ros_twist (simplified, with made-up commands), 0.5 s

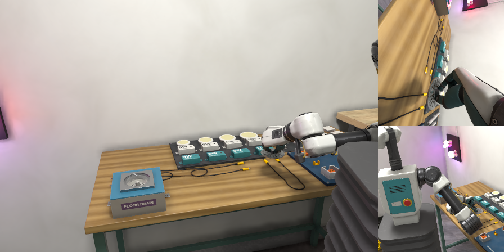R 245 -443 934, -12 -68 -72, 98 -18 0, 2, tips 15 34 125, 16 59 126, 7 44 65, -10 42 58, -22 41 52. Base. Camera 393 546 1384, 16 -93 -34, -99 -15 -4

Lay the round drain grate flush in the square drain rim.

twist: {linear: {x: 0.219, y: 0.097, z: 0.021}, angular: {x: 0.01, y: 0.00, z: 0.43}}
gripper: {position: 0.000}
thumb: {thumb_x: 0.000, thumb_y: 0.000, thumb_z: 0.000}
index: {index_x: 0.000, index_y: 0.000, index_z: 0.000}
middle: {middle_x: 0.000, middle_y: 0.000, middle_z: 0.000}
ring: {ring_x: 0.000, ring_y: 0.000, ring_z: 0.000}
little: {little_x: 0.000, little_y: 0.000, little_z: 0.000}
cmd_vel: {linear: {x: 0.000, y: 0.000}, angular: {z: 0.000}}
